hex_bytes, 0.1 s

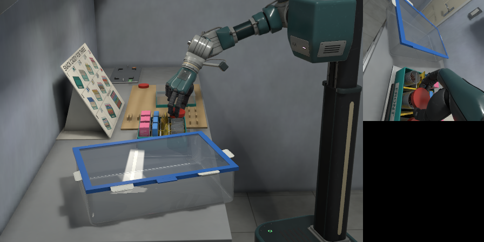R -18 522 1593, -22 97 11, -45 0 -89, 43, tips 15 16 124, 24 73 125, 6 75 125, -10 43 56, -22 41 51. Base. Camera 644, -1 33 94, 100 2 0

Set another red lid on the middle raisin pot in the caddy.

8178018317FA7ED801B42800800800800800800800800800800800800800800800800800800
